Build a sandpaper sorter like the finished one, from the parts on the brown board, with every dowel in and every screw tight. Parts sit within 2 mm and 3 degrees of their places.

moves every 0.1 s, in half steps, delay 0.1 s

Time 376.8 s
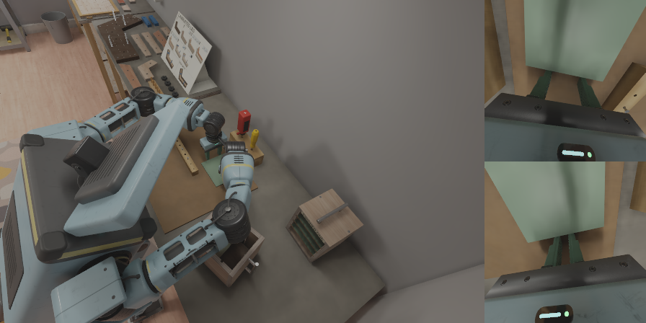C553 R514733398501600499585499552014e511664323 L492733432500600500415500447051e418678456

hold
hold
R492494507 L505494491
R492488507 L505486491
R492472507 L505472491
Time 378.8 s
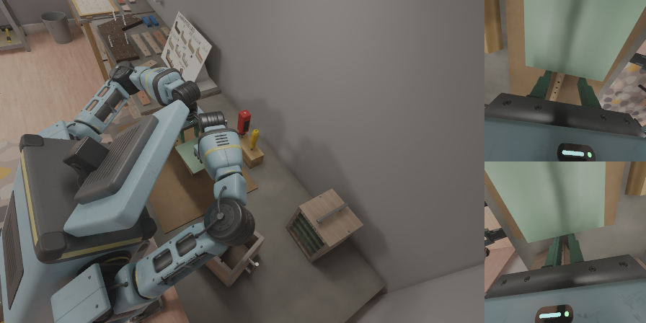C553 R494687385502600498582500558014e508636310 L469687417499600500419500441051e407652458

hold
B500499499
B499496493
B497489483
B494482470
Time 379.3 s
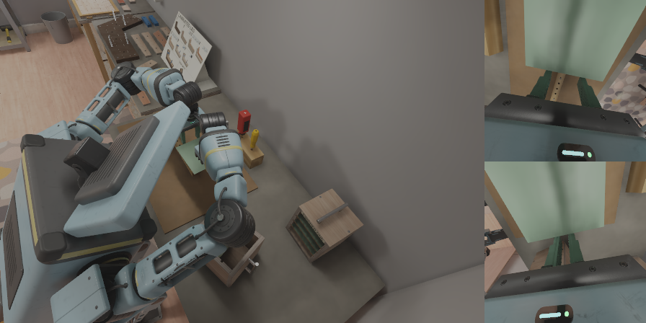C553 R495687381502600498583500556014e508636305 L471687414499600500418499443051e411652456

R494498501 B492475460
B491471453
B490469450
B490469449
B491470452
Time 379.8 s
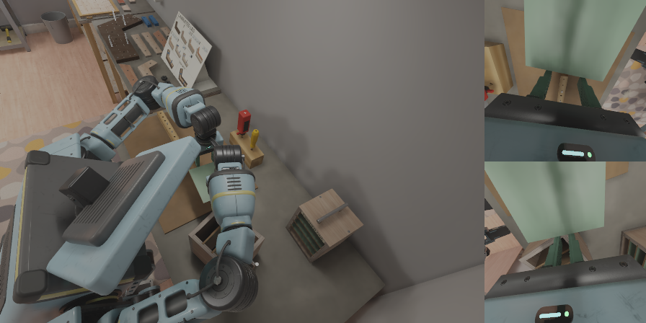C553 R508687345501600498591500541014e507636269 L490687382499600500409499458051e438652435

B492474458
B494480467
B496488479
hold
hold
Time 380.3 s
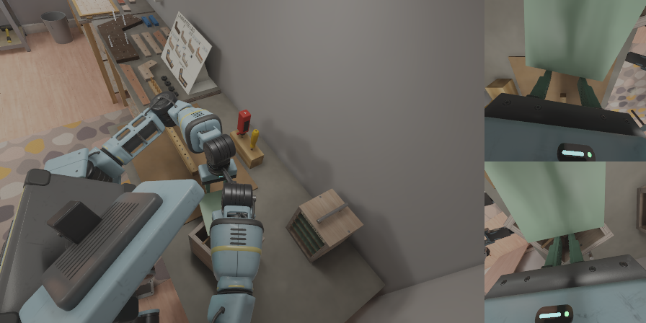C553 R512687323501600498595500531014e504636248 L498687361499600501405499468051e452652419

hold
hold
hold
hold
hold
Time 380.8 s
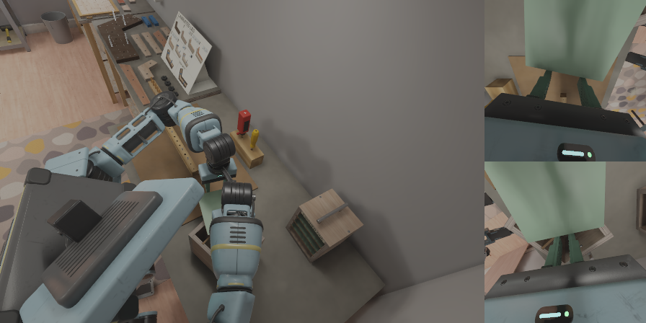C553 R512687324501600498595500531014e504636248 L498687362499600500405499468051e451652420

hold
R495498509 L502498494497498497500
hold
R495498509
R495498509
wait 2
R494510511 L502512494
R494522511 L502524494
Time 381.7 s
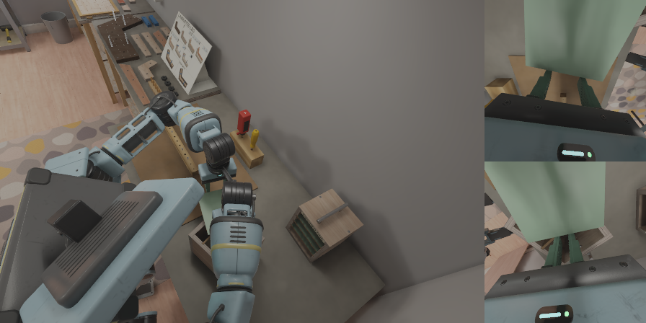C553 R512688324501600498595500531014e504636249 L498688362500600501406500467051e451653420

R493528512 L501530496
R493526512 L501526496
R494522511 L502520494
R495516509 L503514493
R494512508 L502512491
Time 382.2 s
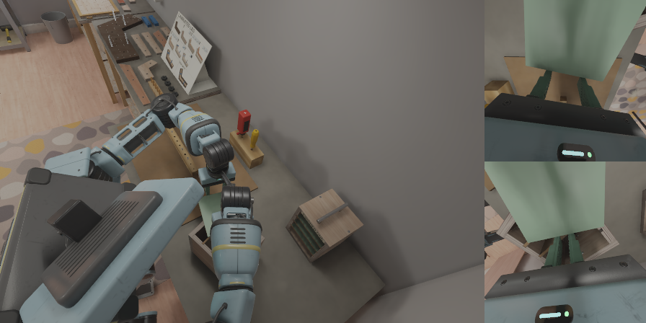C553 R512694325501600498595500531014e505639249 L498695363500600501406500467051e451656422

R494508508 L501510493
R495504503 L500504497
R498502499 L499502502
R501500493 L498500509
R504494488 L496494512
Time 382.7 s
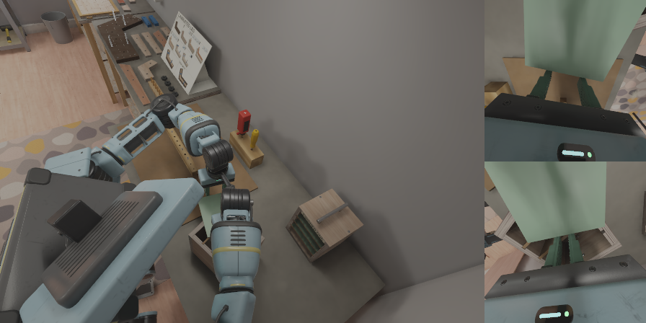C553 R512695325500600499595500531014e506640248 L497696363500600500406500467051e450657422

R503476493500500500500e493484492 L497476507
R500456497 L499456502
R500448500 L500448500
R500452500 L499452502497498500484
R500470500 L492472504481486508500e485494509
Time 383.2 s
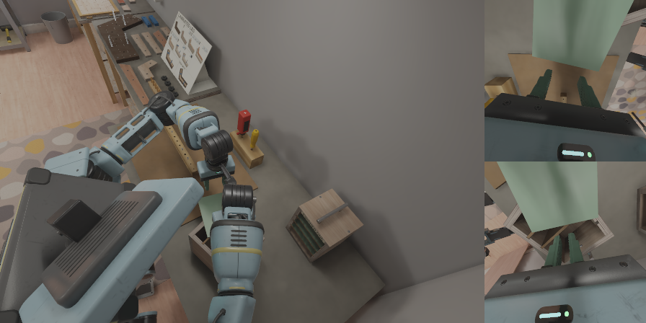C553 R512686323500600499595500531014e504636247 L497686365500600499406500467050e449654422

L485490506463472517500e471518526
L482502506456464523500e465534534
L485508503454464522500e464536532
L489510501454464522500
L490514500454466522500
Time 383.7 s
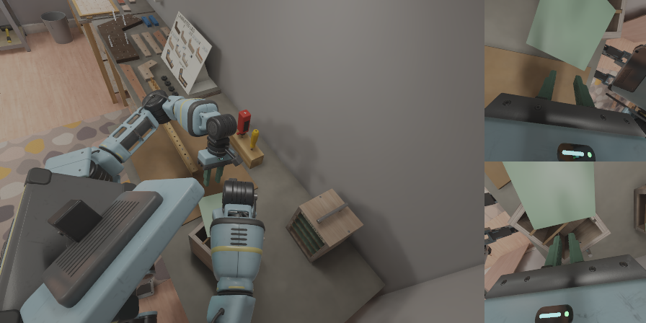C553 R512683323500600499595500531014e503635247 L493685366489592463420470448035e442659429

L494516498455466520500
L495516496457464522500
L495514496456464523500
L498514496454466522500
L500514497455466520500
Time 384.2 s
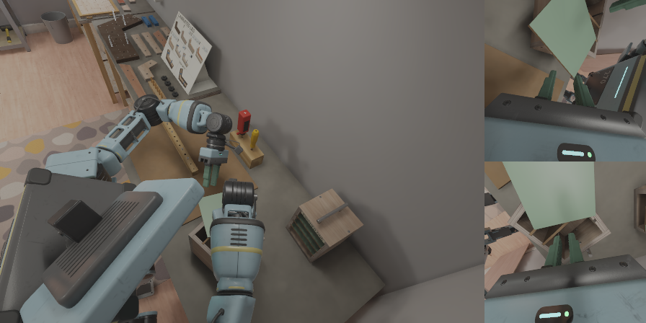C553 R512683323500600499595500531014e503635247 L492689365491566425449432447035e430671436

L501512498455466520500e446528516
L501512498454464522500e443526513
L502512501455464520500e439524512
R500500500 L503512503459468519500
L503512503462472518500
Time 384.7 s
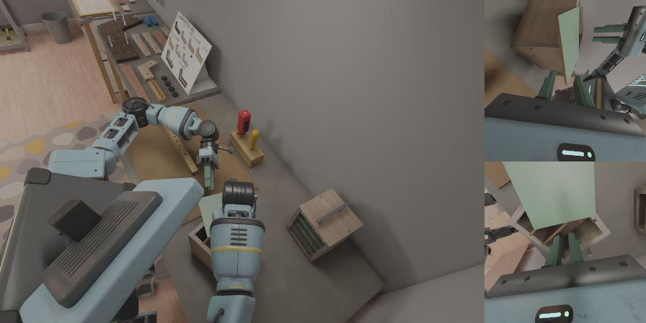C553 R512683323500600499595500531014e504635247 L492692365512526404482405473035e412680441

L503510503467476515500e460534501
L502508501474480513500e470550496
L502506501478484511500e474550494
L502506501481486511500e474544494
L502506501484488507500e479536494
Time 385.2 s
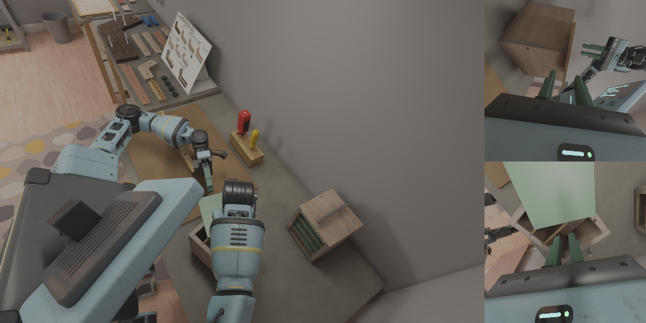C553 R512683323500600499595500531014e504635247 L493694365528505404498400495035e403691440

L502506501489490504500e484528495
L502502501495494503500
hold
hold
hold
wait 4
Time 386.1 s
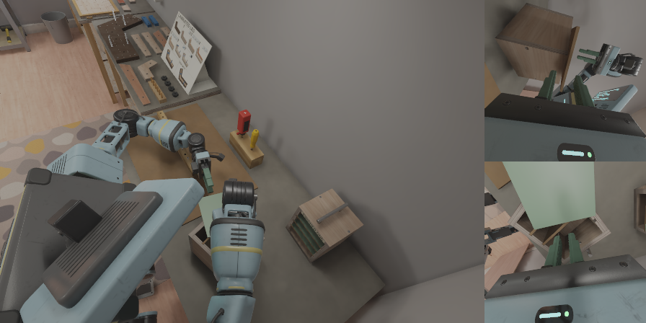C553 R512683323500600499595500531014e503635247 L493695366533500406501400500035e401695440

R500500503
hold
hold
hold
L506498487498500499500e508522493
L513498474e519534489
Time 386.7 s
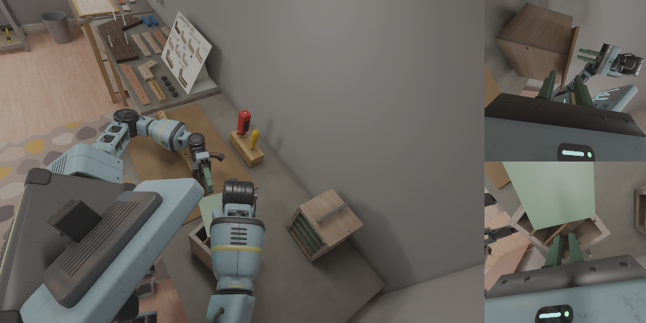C553 R512683324500600499595500531014e503635248 L494695365533500406500400500035e402696439

L514500470e522534489
L513498472e522530489
L510498472e519526489
L509500473e519522489
L509500473e518520491
